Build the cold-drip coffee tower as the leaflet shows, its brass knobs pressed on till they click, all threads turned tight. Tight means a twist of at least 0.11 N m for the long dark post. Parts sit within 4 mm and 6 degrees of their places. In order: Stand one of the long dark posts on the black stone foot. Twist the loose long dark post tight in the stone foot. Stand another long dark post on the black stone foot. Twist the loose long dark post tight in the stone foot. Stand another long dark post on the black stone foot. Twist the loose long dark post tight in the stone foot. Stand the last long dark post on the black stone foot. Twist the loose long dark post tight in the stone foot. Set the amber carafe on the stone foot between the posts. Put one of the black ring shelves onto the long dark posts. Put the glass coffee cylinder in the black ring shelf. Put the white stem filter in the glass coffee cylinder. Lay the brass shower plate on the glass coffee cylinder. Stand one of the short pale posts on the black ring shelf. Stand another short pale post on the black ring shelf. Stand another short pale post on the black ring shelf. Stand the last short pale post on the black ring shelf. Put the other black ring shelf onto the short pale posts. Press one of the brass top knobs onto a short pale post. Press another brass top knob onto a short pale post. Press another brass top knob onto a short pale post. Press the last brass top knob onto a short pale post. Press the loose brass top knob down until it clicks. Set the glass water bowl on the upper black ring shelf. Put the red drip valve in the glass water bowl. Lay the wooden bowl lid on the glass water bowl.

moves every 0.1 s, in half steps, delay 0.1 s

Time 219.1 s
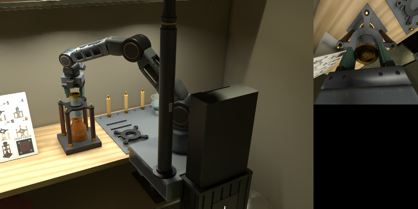C524 R406657615501599515600500491057e482588576

R502508500
R500500500
hold
hold
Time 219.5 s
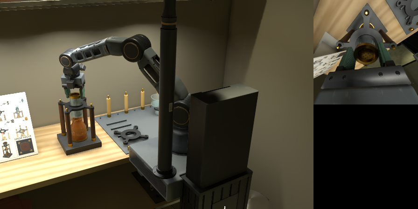C524 R406657615501599515600500491057e482588576

hold
hold
hold
R500500500500500500515
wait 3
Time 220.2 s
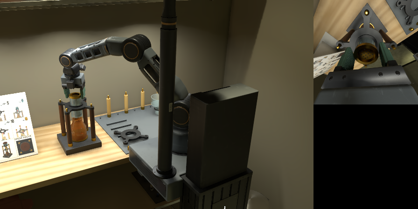C524 R406657615501599515600500491072e482588576

R500498500
R502482502
R503464505
R515464523500496500500
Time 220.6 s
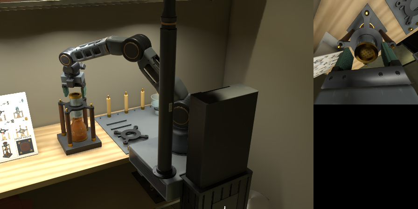C524 R407653616501599515600500491072e483587576

R529476543502492500500
R547484571502488500500
R560484591502484498500
R567490600504482499500
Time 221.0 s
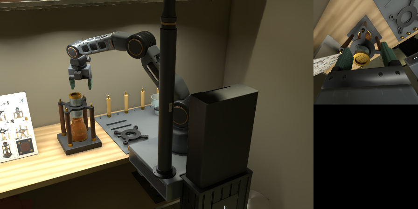C524 R416649630500599516600500500072e488584580

R566500602504482501472
R565514600504482501500
R565530598504482499500
R562546595504482499500
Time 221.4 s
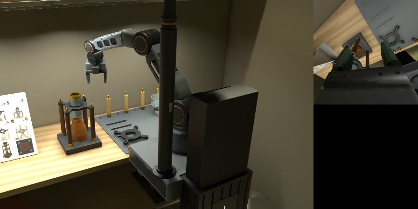C524 R431652653497598519599500515063e494585589

R560554593504482501500
R560558591504482501500
R559560589504482501500
R557562588504482501500
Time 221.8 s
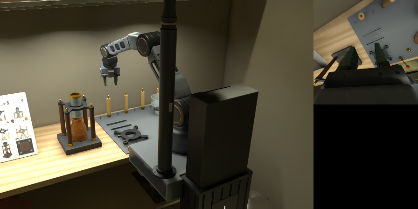C524 R444664674494598521596500528044e497590600

R557562588504484501500
R555562586504484501500
R554558582504484501500
R542546566504486501500
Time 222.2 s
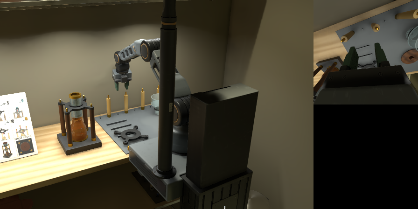C524 R456678693491597522591500540044e500601612

R527532545502490500500
R513516520
R505506507
hold
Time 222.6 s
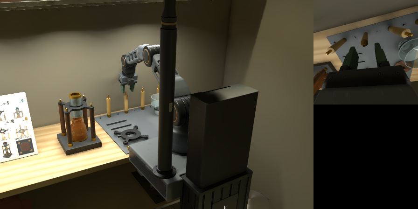C524 R460683699489597522590499545044e501607617

hold
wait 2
R498498498
hold
hold
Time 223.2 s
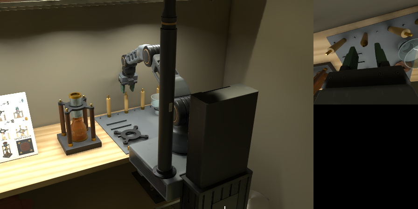C524 R460682699490597523590499544044e501606616

R498500500
hold
hold
R495522503500500502500
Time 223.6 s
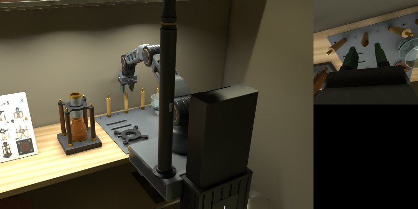C524 R459682699490597523590499544044e501606616

R493546507
R490560511500498502500
R492560513
R494548511
